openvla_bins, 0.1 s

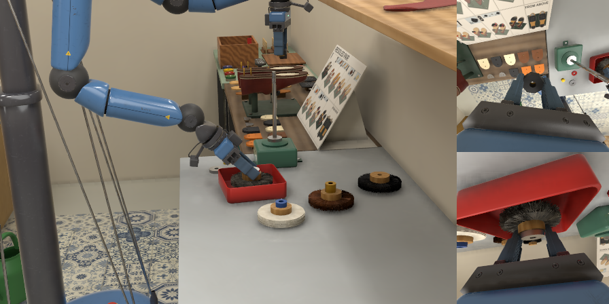R 63 49 1819, 73 62 29, -11 -31 94, 47. L 164 -321 2123, 3 95 32, -28 31 -91, 38. Base. Camera 682, -4 -95 -32

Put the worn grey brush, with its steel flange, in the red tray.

128 131 129 128 128 128 102 128 128 128 128 128 128 77 128 128 128
